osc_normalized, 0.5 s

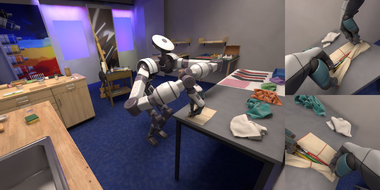R 678 -254 856, -33 1 -95, 94 14 -32, 0, tips 18 57 150, 30 63 154, 4 65 155. L 603 -82 858, 4 0 -100, -100 3 -4, 34, tips 22 -31 152, 29 -85 154, 6 -85 154. Base. Camera 1107 -1068 1407, -72 57 -41, 65 76 -8

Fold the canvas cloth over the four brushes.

[0.000, 0.000, 0.000, 0.000, 0.000, 0.000, 1.00, 0.000, 0.000, 0.000, 0.000, 0.000, 0.000, 0.000, 0.000, 0.000, -0.030, 0.019, -0.081, 0.009, 0.029, -0.117, 0.40, 0.000, 0.048, 0.012, 0.001, -0.027, 0.011, 0.000, -0.022, 0.005, 0.000, 0.000, 0.000]
